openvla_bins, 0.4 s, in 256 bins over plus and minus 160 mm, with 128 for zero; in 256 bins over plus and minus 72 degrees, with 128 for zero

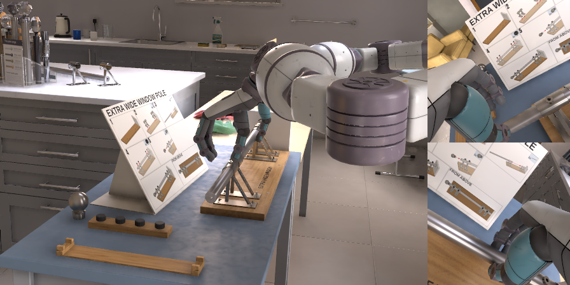R 122 -21 1734, -3 97 26, -97 -9 22, 22, tips 21 36 153, 34 78 154, 9 78 154. L 23 26 1308, -3 97 25, 97 9 -22, 36, tips 21 -30 153, 33 -86 154, 9 -86 155. Base. Camera 533, 3 -97 -26

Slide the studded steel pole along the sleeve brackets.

128 127 131 128 128 128 15 128 128 128 128 128 128 128 128 128 128 128 128 128 128 128 77 128 128 128 128 128 128 128 128 128 128 128 128
